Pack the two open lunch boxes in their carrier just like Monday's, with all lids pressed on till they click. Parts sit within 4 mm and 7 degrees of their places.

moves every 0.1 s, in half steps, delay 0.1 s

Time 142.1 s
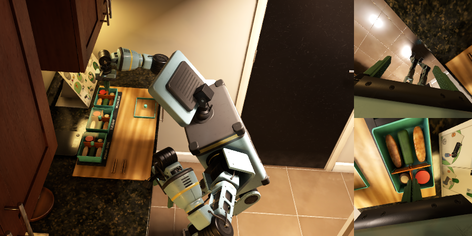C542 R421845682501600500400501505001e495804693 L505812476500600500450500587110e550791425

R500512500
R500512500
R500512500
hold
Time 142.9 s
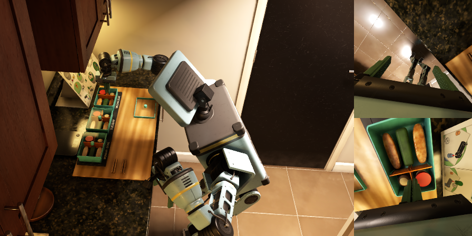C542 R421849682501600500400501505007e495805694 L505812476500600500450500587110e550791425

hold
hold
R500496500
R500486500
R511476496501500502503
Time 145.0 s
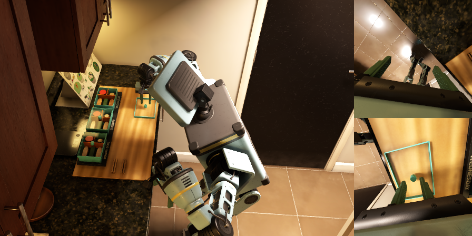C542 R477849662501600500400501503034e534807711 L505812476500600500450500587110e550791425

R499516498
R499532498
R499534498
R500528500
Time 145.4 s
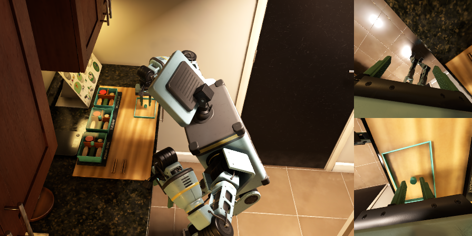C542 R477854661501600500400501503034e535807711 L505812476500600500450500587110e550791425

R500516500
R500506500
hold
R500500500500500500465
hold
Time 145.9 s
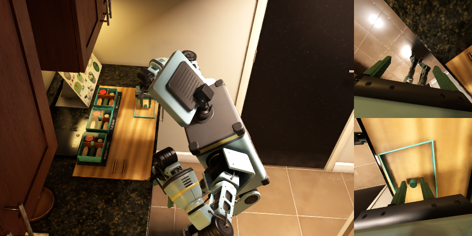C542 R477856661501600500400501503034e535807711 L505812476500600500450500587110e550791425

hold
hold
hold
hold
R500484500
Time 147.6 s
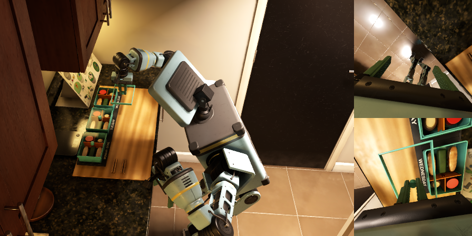C542 R438837666501600499400501504016e502803698 L505812476500600500450500587110e550791425

R403510514
R431516510
R462516506
R484510504
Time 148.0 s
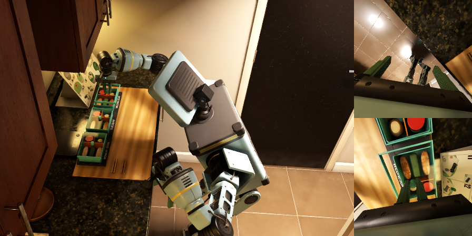C542 R421839669501600500400501505016e492803690 L505812476500600500450500587110e550791425

R496504501
hold
hold
R500510504
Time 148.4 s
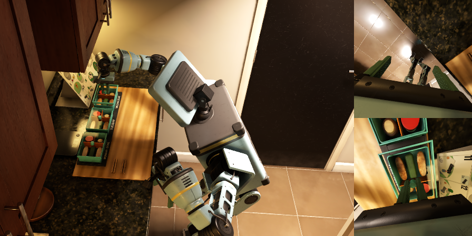C542 R420840669500600500400500505016e492803690 L505812476500600500450500587110e550791425

R500520506
R500524506
R499524503
R500524500
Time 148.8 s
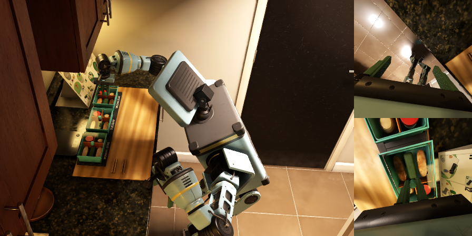C542 R420844670500600500400500505016e492804691 L505812476500600500450500587110e550791425

R500524500
R500524500
R500530500
R500530500499500498500
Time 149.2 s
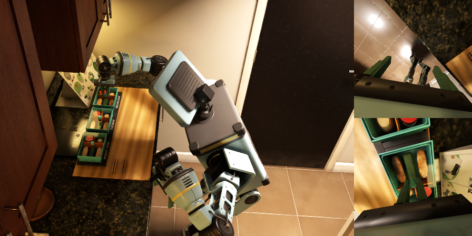C542 R420846670500600500400500505016e493805691 L506812476500600500450500587110e550791425

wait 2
R500524500
R500516500
R500508500
R500502500499500498514
hold
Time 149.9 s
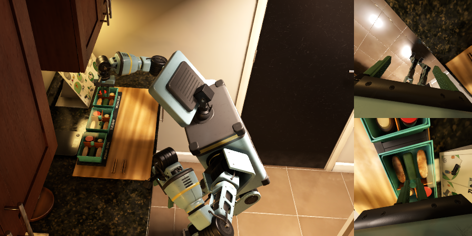C542 R420846670500600500400500505016e493805691 L505812476500600500450500587110e550791425

hold
hold
R502498499
R502484499e500486500
R504464499500500500506
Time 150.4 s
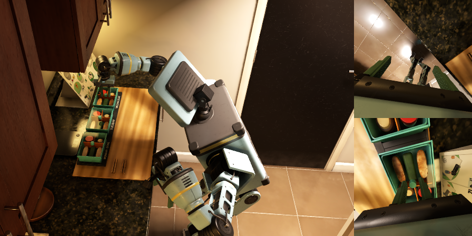C542 R420846670501600500400501505030e493804691 L505812476500600500450500587110e550791425

R517434500
R538412499500500500520
R574418498
R602434499500500500524
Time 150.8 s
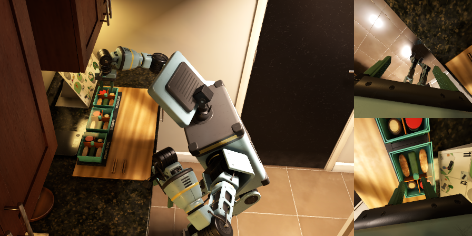C542 R425831670500600500400500505056e497800694 L505812476500600500450500587110e550791425

R611450500
R606460497499500498509e566494540
R580472496e555488529
R552484496e536486517
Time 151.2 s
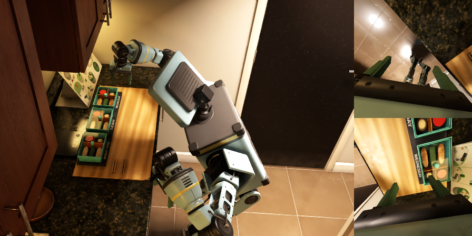C542 R448820669500600500400500505079e510798702 L505812476500600500450500587110e551790425

R525496499e518496508
Re505498502
R500502500
hold
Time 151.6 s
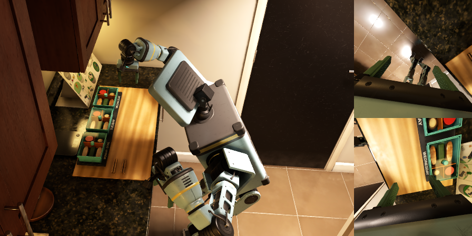C542 R452819669501600499400501505079e512798703 L505812476500600500450500587110e551791425

hold
hold
hold
hold
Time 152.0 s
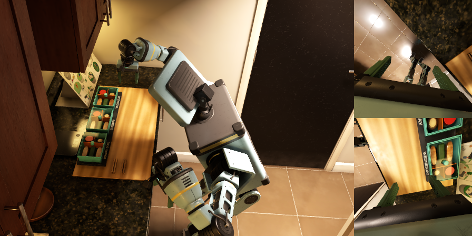C542 R452819669501600499400501505079e512798703 L505812476500600500450500587110e551791425

hold
hold
hold
hold
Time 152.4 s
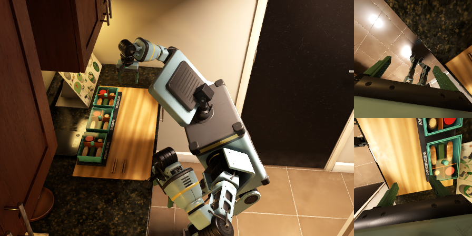C542 R452819669501600499400501505079e512798703 L505812476500600500450500587110e551791425

done
